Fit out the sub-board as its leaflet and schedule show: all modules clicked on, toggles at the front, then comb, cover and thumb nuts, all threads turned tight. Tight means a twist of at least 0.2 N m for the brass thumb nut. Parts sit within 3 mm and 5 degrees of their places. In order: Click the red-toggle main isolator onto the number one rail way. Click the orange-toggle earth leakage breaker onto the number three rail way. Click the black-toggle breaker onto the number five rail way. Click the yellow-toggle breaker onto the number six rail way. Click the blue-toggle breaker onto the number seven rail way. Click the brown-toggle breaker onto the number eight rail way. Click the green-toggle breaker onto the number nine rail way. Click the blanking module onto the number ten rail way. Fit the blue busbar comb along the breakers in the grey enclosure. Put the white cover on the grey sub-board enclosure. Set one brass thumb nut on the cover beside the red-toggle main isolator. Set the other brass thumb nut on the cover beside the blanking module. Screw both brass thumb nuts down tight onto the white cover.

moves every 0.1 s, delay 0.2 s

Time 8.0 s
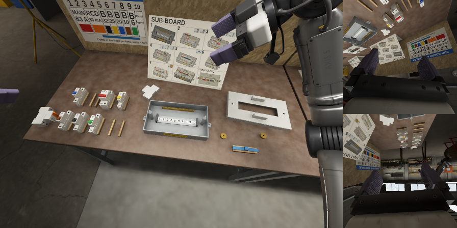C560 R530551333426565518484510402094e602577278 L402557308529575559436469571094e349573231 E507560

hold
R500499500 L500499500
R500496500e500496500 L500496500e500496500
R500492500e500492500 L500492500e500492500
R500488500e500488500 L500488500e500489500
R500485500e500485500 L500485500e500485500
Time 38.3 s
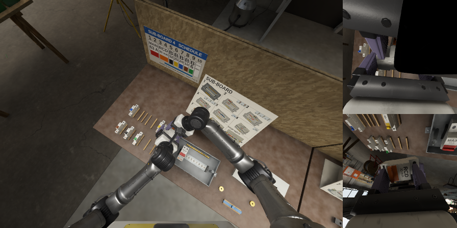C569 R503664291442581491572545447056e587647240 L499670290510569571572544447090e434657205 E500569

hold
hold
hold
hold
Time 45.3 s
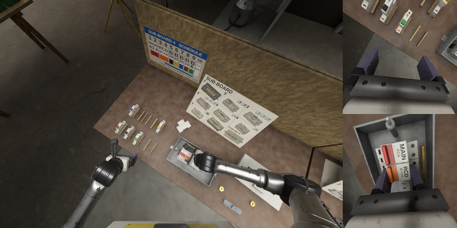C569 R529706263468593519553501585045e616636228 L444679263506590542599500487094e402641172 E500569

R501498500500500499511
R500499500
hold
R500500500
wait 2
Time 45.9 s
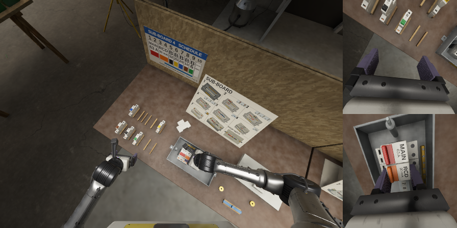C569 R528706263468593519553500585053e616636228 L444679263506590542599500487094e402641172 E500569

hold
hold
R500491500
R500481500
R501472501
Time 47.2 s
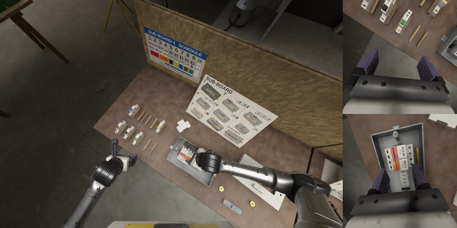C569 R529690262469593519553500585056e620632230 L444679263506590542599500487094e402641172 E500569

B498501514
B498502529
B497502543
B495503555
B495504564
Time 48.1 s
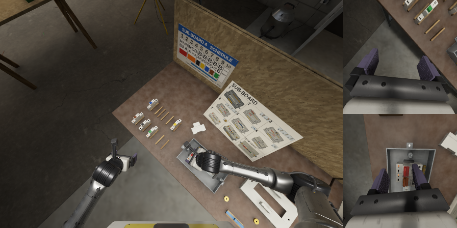C569 R529690263469593519553500585056e620632230 L443679263506590542599500486094e402641172 E500569

B496504558
B498504547
B499503534
B499501519
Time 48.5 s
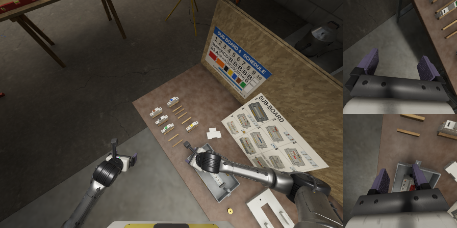C569 R529690262469593519553500585056e620632230 L444679263506590542599500486094e402641172 E500569

hold
hold
hold
hold
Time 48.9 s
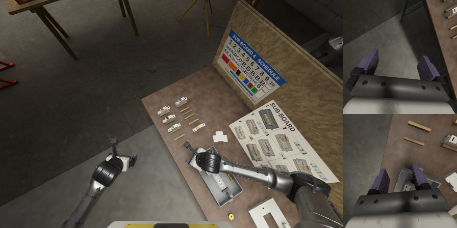C569 R529690262469593519553500585056e620632230 L444679263506590542599500486094e402641172 E500569

hold
hold
R495500511500503500504
R488500523500505500500
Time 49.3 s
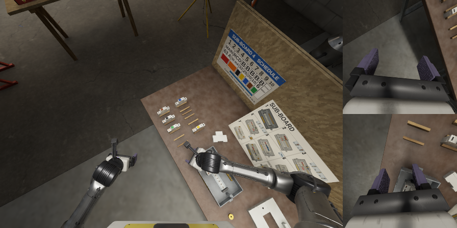C569 R529690263469593519553500585056e620632230 L444679263506590542599500487094e402641172 E500569

R481499535500508500500
R478499542500510500500
R477499546500511500500
R477499546500511500500
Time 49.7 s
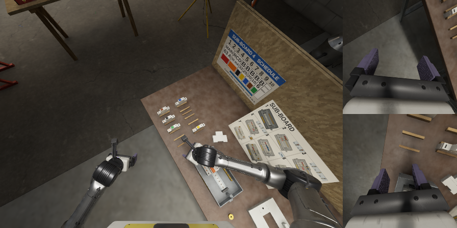C569 R524690271470593521559500581056e614635234 L444679263506590542599500487094e402641172 E500569

R476499546501511500500
R476499546501511500500
R477499546500511500500e464502525
R477499547500512500500e464500526
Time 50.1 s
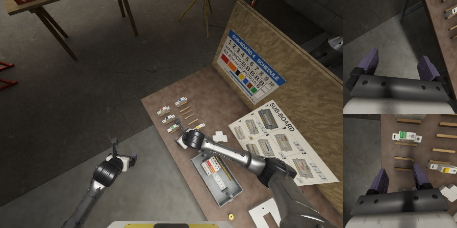C569 R514689291474593526571500570060e600640244 L444679263506590542599500487094e402641172 E500569

R477499547501512500500
R478501543501510500500
R483509532501508500500
R490517519500505500500
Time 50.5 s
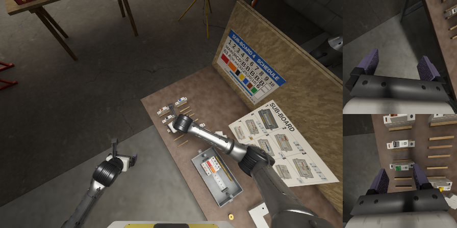C569 R504689311479593530582500557060e583640255 L444679263506590542599500487094e402641172 E500569

R497513507
R500504502
R501500500501500500500
hold
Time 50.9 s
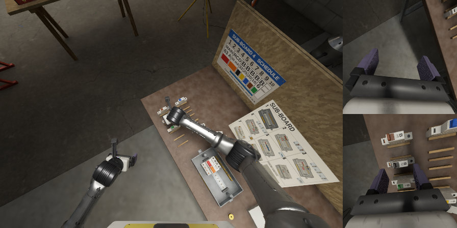C569 R499694321481593532587500550060e573640259 L444679263506590542599500487094e402641172 E500569

R500501499
hold
hold
hold
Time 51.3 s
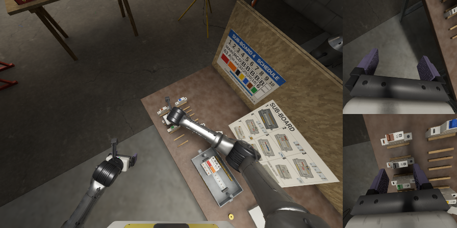C569 R499694321481593533587500550060e573640259 L444679263506590542599500487094e402641172 E500569

hold
R500511500
R499522500
R499525499
R500522500
R500520501
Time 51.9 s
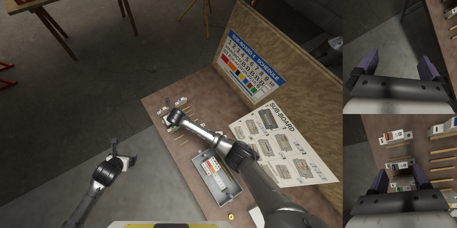C569 R499699321481593532587500550060e572641258 L444679263506590542599500487094e402641172 E500569

R500517500500500500470
R500511499
hold
R500501500
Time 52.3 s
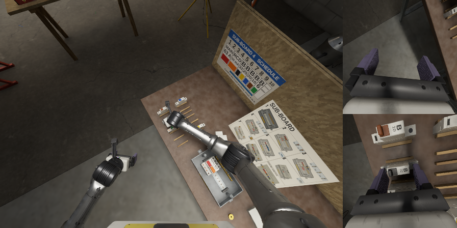C569 R499707321481593532587500550060e568642257 L444679263506590542599500487094e402641172 E500569

hold
hold
hold
hold
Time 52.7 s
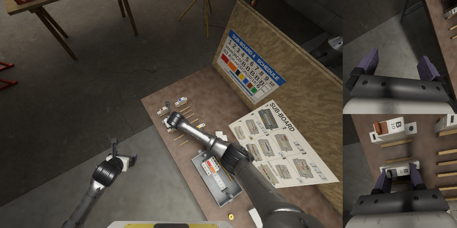C569 R499709321481593532587500550045e568642256 L444679263506590542599500487094e402641172 E500569

hold
R500486500
R500471500
R500457501e516492508
R502450500e518490510
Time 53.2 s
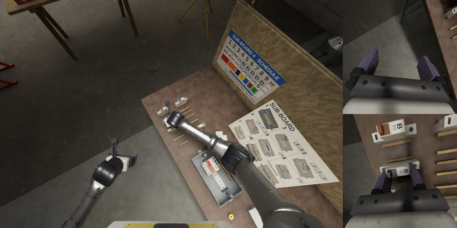C569 R499703321481593532587500550044e570642257 L444679263506590542599500486094e402641172 E500569

R508450492
R516459481
R526476469
R532493461
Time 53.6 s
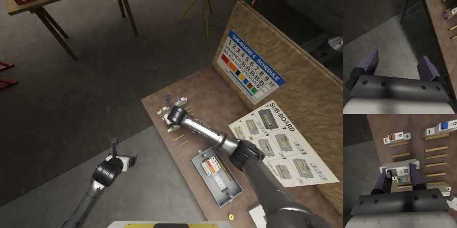C569 R501685319481593533587500550044e577639259 L444679263506590542599500486094e402641172 E500569

R536501457
R536503457
R536502457
R535502457e542492468
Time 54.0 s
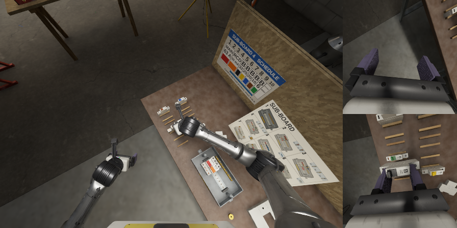C569 R515681302481593533587500550044e593640249 L444679263506590542599500486094e402641172 E500569

R535503456e541488468
R536503457
R536502457
R536501457
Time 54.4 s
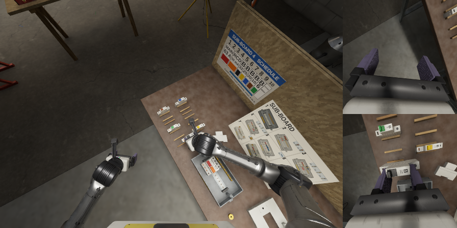C569 R530682283481593533587500550044e610637235 L444679263506590542599500486094e402641172 E500569

R535501457
R535502457
R535502457
R535502457
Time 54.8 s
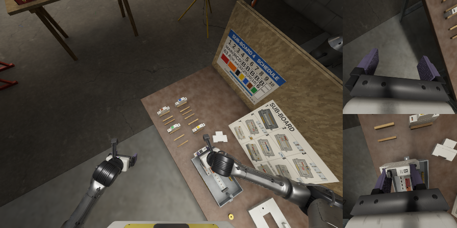C569 R545682264481593533587500550044e627629220 L444679263506590542599500486094e402641172 E500569

R535502458
R534502460
R527501468
R518500478
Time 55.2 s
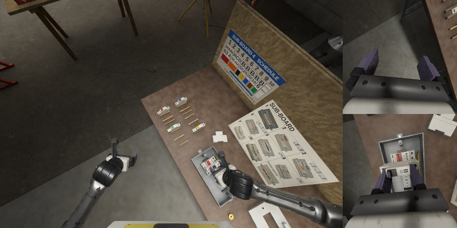C569 R561683246481593533587500550044e640614207 L444679263506590542599500486094e402641172 E500569

R508500489
hold
hold
R501500500
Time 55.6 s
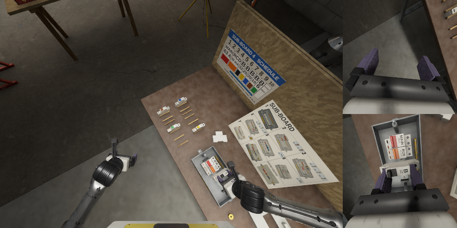C569 R567683238481593532587500550044e645603202 L444679263506590542599500486094e402641172 E500569

hold
hold
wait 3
R499512501501500501500
R499525501e494513500
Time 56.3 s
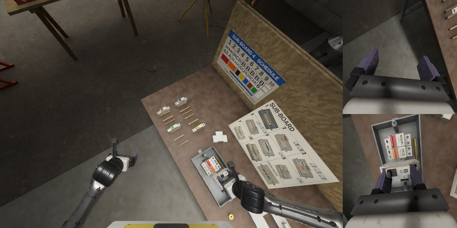C569 R567684238481593532587500550044e645603202 L444679263506590542599500487094e402641172 E500569

R499531501
R499530502
R499528501
R499525501
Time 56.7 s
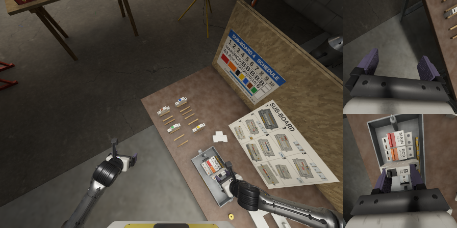C569 R567692238481592533587500550044e643608202 L444679263506590542599500487094e402641172 E500569

R500521500
R500516500
R500511500
R500508501
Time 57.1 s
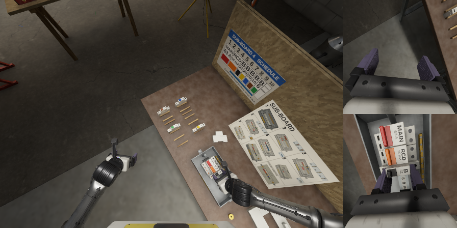C569 R567703239481592533587500550044e639615201 L444679263506590542599500487094e402641172 E500569

R500507501
R499507501
R499508501
R499509502500500500500
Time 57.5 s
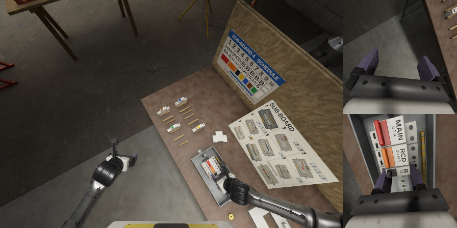C569 R567707239480592533587500550044e638617200 L444679263506590542599500487094e402641172 E500569

hold
R500507501
R500502500
R501497499
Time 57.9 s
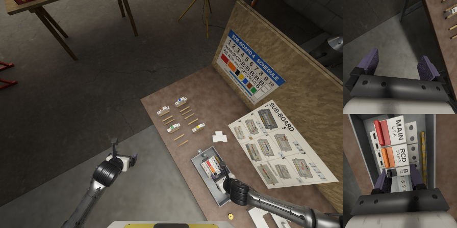C569 R566707239480592534587500550044e637617200 L444679263506590542599500487094e402641172 E500569

R501496499
hold
hold
R500498500500500500511
